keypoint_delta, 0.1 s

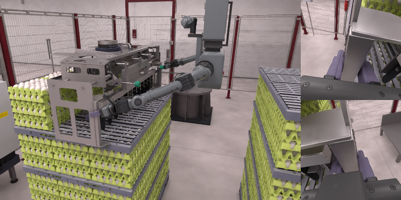R 103 496 2536, -90 34 28, 30 0 95, 32. L -327 496 1192, -89 34 29, 31 0 95, 32. Base. Camera 1875, 0 33 94, 100 0 0

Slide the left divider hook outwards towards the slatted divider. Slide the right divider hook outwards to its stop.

R504500515504500511497500489 L500500497496501487503501509 B500500500
